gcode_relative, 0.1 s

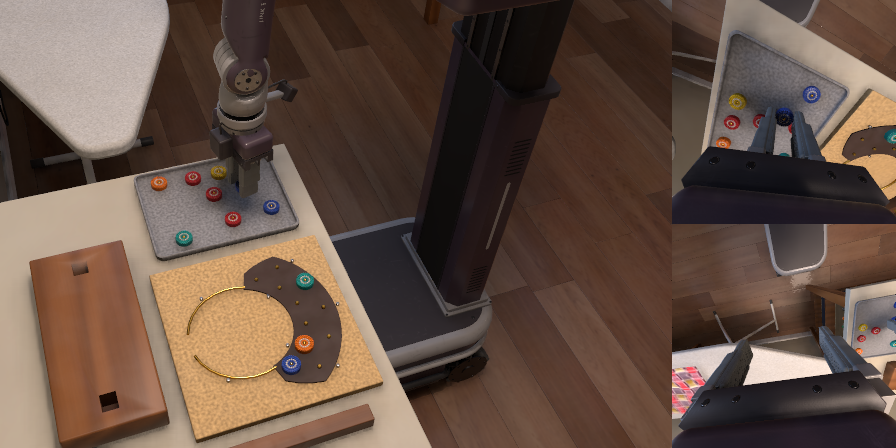R 318 -147 234, 0 0 -100, 0 100 0, 94. L 414 170 51, 1 0 -100, -25 97 -1, 24. Base. Camera 639 991 924, -29 -60 -75, -93 36 7

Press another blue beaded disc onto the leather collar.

T2 G91 G1 X0.5 Y21.6 Z6.8 A0.0 B0.0 C0.0 S0.4
